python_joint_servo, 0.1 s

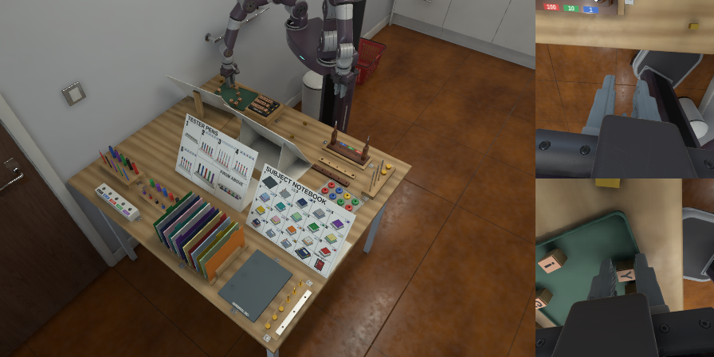R joints -1 51 31 74 0 24 66, 488 -181 29, 0 0 -100, -91 -41 0, 25. L joints 72 -2 19 129 -1 34 -50, 138 431 269, -1 0 -100, 35 -94 -1, 23. Torso joints 794. Base. Camera 1013 1646 1420, -24 -59 -77, -91 41 -3
right.servo_j([-0.016, 0.884, 0.548, 1.290, 0.007, 0.416, 1.154])
right.gripper.move(0.025)
left.servo_j([1.251, -0.034, 0.327, 2.257, -0.022, 0.593, -0.881])
left.gripper.move(0.023)
torso.move(0.794)
base.move(0.000, 0.000, 0.000)

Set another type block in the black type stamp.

right.servo_j([-0.015, 0.886, 0.546, 1.287, 0.005, 0.421, 1.154])
right.gripper.move(0.013)
